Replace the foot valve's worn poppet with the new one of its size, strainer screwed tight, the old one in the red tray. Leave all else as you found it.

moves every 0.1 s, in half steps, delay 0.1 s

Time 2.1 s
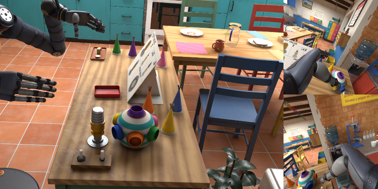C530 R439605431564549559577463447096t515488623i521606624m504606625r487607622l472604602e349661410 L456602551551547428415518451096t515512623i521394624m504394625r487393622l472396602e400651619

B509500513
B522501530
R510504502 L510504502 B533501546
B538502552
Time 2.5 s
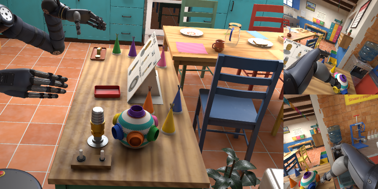C530 R454605439559548564580463453096t515488623i521606624m504606625r487607622l472604602e367661411 L460602560557547433419519444096t515512623i521394624m504394625r487393622l472396602e400651623

R509502504 L507504504 B535502549
B526501535
B512500515
R486494493 L487494493
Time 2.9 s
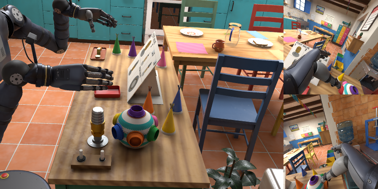C530 R475606453551549570585464463096t515488623i521606624m504606625r487607622l472604602e390661415 L468603574564547439425518436096t515512623i521394624m504394625r487393622l472396602e399651629

hold
hold
hold
L505502504
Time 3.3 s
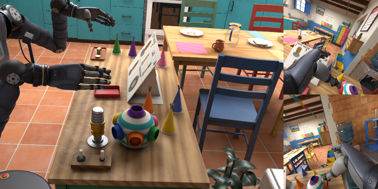C530 R474605452552549570585463462096t515488623i521606624m504606625r487607622l472604602e389661414 L467602572564547439425518436096t515512623i521394624m504394625r487393622l472396602e399651629

hold
hold
hold
hold
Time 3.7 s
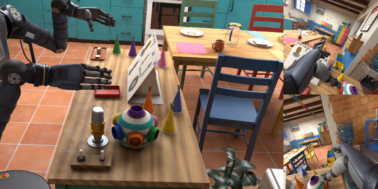C530 R473605452552549570585463462096t515488623i521606624m504606625r487607622l472604602e389661414 L467602573564547439425518436096t515512623i521394624m504394625r487393622l472396602e399651629

R529514502502518511500t500503501i500497501m500497500r500497500l500498501 L505524508506492513500
R556526503504536525500t500511501i500489501m500488500r500488500l500491504 L507550517511482528500
R562532505504546531500t500512501i500489501m500488500r500488500e560480534 L506564525514476537500
R557536506505550534500t500512500i500489500m500488500r500489500e562478540 L501568528517474540500e514448526
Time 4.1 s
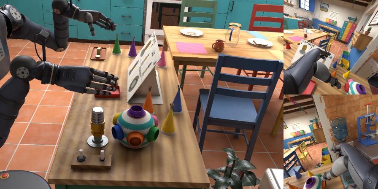C530 R483610452558556559579477443083t515498625i521595626m504596625r487596622l472597606e397659418 L468612576561562450431510429096t515512623i521394624m504394625r487393622l472396602e402648630

R549536507505552534500t500504500i500499500m500499500r500495500l501496502e556460516 L491566531520472544500e512430538
R535534509504552531500t500515501i500492501m500496500r500496500l501496502e550444497 L482560532520472544500e512422538
R523532508502548529500t500504500i500499500m500499500e545434482 L478546524517478536500e503402544
R514530507504542529500t500512500i500494500m500496500l500498501e542430483 L478536520514480531500e496386545
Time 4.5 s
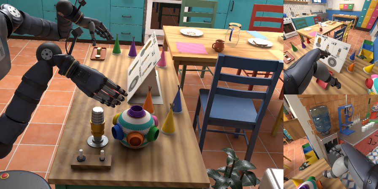C530 R492619453562568538555496417065t515510625i521588626m504591625r488590622l473592608e408648419 L464626583547584471444503417096t515512623i521394624m504394625r487393622l472396602e403630639

R508526507504536525500t500494499i500501499m500498500e537442497 L481526518510484525500e495400532
R501518509501528520500m500499500e531460509 L484516514506490519500e496432518
R498514512503524516500e527470514 L488512509503494514500e497454508
R497512514503520514500t500497500e523464508 L490510505505494510500e501462504
